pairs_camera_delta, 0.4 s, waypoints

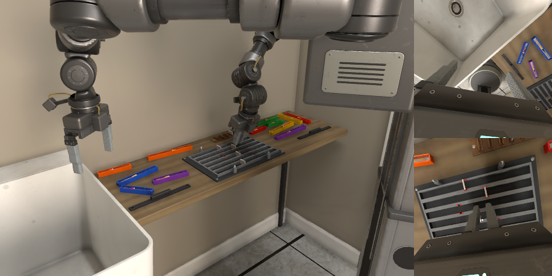R 119 9 1310, -19 74 64, 80 -26 54, 15. L -275 46 828, 2 91 41, 33 -39 86, 110. Base. Camera 597, -2 -91 -41

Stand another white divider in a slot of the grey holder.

R: position x=-5 y=-67 z=+152 rotation rx=-0.1 ry=+0.0 rz=+0.0 | L: position x=+0 y=-1 z=+1 | base forward=+0 left=+0 turn_left=+0.0
